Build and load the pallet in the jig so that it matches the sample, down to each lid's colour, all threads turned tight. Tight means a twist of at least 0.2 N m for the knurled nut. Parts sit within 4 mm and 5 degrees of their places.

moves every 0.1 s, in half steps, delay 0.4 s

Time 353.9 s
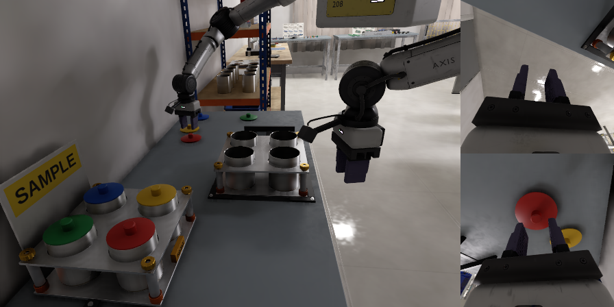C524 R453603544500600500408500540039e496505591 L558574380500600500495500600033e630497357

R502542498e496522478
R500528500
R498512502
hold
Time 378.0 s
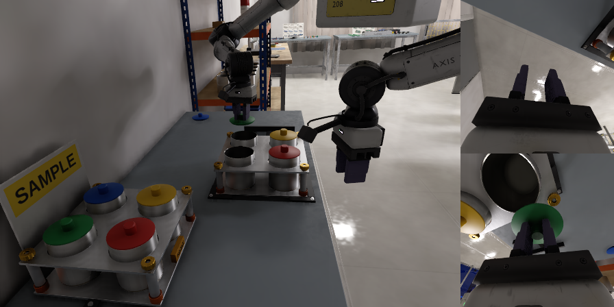C524 R507579491500600500408500540021e494522571 L558574380500600500495500600033e630497357

R489496389
R491502412
R495512448
R498520478
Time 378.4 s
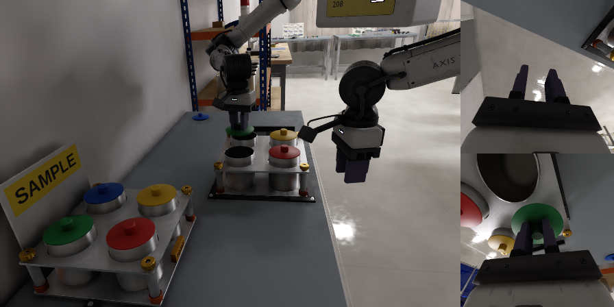C524 R504577459500600501408500540021e492528537 L558574380500600500495500600033e630497357

R500518496
hold
hold
hold
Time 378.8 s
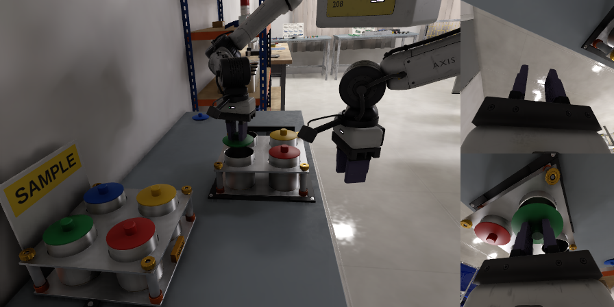C524 R503577444500600501408500540021e494528525 L558574380500600500495500600033e630497357

hold
hold
hold
R500508504
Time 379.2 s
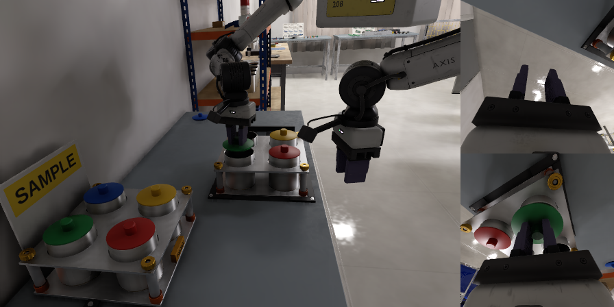C524 R503580443500600500408500540021e495529524 L558574380500600500495500600033e630497357

R503516508
R503520512
R503518512
R503518508
R502516502
R502516498
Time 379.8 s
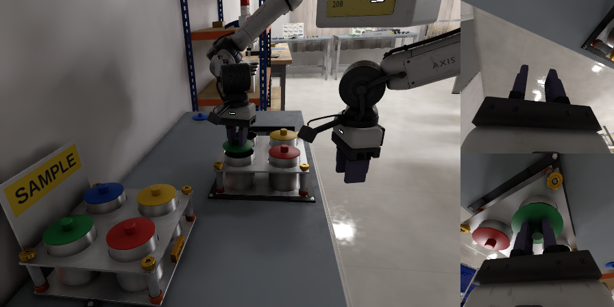C524 R503581444500600500408500540021e495530525 L558574380500600500495500600033e630497357

R500514498
R500510500
R500504500500500500513
hold
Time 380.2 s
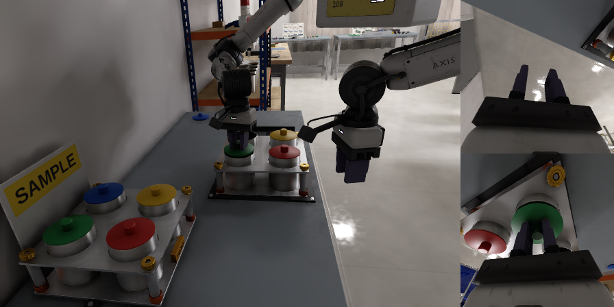C524 R503585445500600500408500540021e496532526 L558574380500600500495500600033e630497357

hold
hold
hold
hold
hold
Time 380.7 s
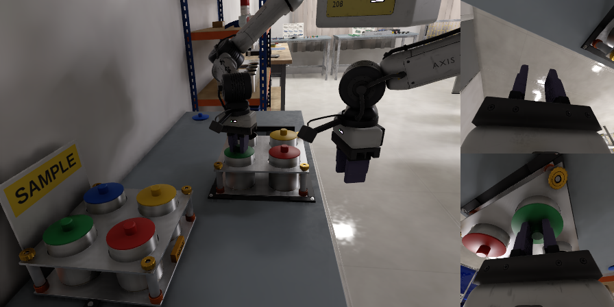C524 R503587445500600500408500540021e496532526 L558574380500600500495500600033e630497357

hold
R500486500500500500505
R500472502
R498450502
R497438508
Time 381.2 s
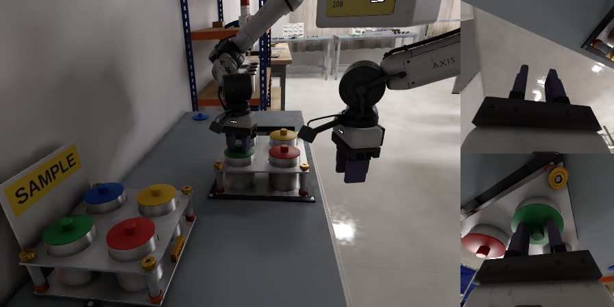C524 R503587445500600500408500540034e496532526 L558574380500600500495500600033e630497357

R491452531
R484480560
R475504593e481484590
R469516614
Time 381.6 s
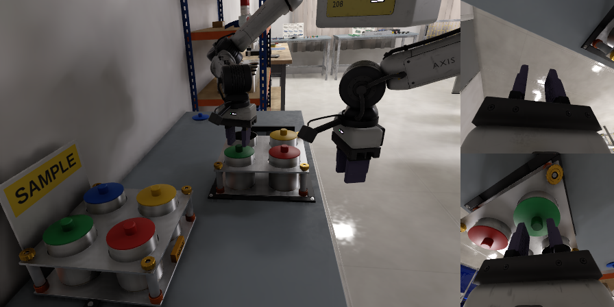C524 R503578446500600500408500540034e494529527 L558574380500600500495500600033e630497357

R465522628
R465524632
R465524632
R463522630
